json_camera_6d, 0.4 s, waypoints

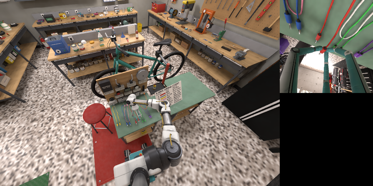R -11 316 1139, 26 90 35, 94 -33 13, 7, tips 0 -21 198, 4 2 199, -4 2 200. Base. Camera 1166, -1 -59 -81
{"arm": {"position": [-0.011, 0.316, 1.139], "rotation": [-0.230, -0.298, 0.927, 0.937, -0.325, 0.128], "gripper": 0.007, "thumb": [0.000, -0.021, 0.198], "index": [0.004, 0.002, 0.199], "middle": [-0.004, 0.002, 0.200]}, "base": [0.000, 0.000, 0.000]}

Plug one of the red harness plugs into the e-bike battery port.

{"arm": {"position": [-0.039, 0.233, 1.059], "rotation": [-0.582, -0.219, 0.783, 0.752, -0.512, 0.416], "gripper": 0.022, "thumb": [0.000, -0.004, 0.193], "index": [-0.021, -0.012, 0.186], "middle": [0.022, -0.012, 0.186]}, "base": [0.000, 0.000, 0.000]}
